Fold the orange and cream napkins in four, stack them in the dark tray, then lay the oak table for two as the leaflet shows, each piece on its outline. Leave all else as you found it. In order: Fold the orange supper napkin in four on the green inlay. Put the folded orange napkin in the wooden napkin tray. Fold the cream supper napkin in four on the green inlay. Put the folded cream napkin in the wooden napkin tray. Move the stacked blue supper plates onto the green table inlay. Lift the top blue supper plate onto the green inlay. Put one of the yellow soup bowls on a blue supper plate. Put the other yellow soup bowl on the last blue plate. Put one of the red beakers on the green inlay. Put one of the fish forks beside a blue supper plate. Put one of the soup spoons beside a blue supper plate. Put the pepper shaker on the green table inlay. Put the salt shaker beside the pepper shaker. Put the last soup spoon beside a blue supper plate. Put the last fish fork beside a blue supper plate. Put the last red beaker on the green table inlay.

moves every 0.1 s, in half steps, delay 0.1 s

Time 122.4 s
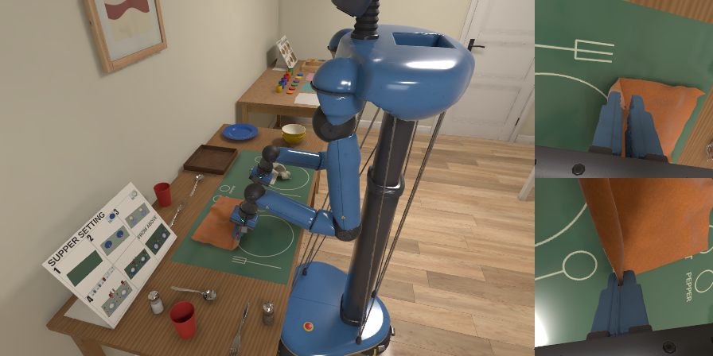C535 R483722538468594508409467525003e579679547 L467719465468594508409467525011e560677434

R537526492498500492500 L539530489497500490500
R537524490497500490500 L539528489498500492500
R539522489497500490500 L540528489498500492500
R540522489498500492500 L542526488498500492500
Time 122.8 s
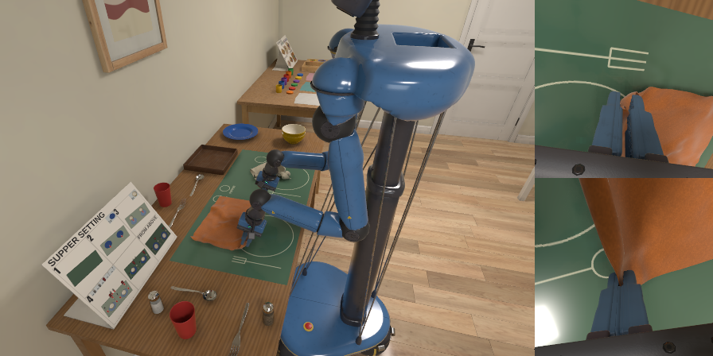C535 R490727536473596507407472525003e584678548 L475725463474596507407473525011e566676432

R542522488498500492500 L544524488497500490500
R542520488497500490500 L544524488497500490500
R543518490497500490500 L542524488498500492500
R542518488498500492500 L542522488498500492500
